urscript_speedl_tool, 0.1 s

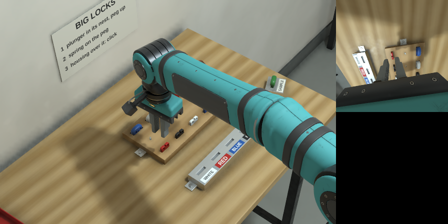R -51 1037 928, 0 100 0, -80 0 60, 18. Camera 1141, -2 72 69, 100 3 0

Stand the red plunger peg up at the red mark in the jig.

speedl(in_tool([-0.007, -0.001, 0.057, 0.02, -0.01, 0.06]), a=5)
rq_move(214)
